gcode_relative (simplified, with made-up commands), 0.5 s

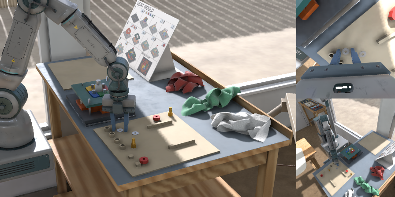R 405 -173 868, 0 -1 -100, 86 -51 0, 32. Base. Camera -125 -1539 1674, 38 82 -43, 91 -43 0

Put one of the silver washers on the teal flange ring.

G91 G1 X-0.4 Y0.3 Z10.6 A0.0 B0.0 C0.0 S0.5
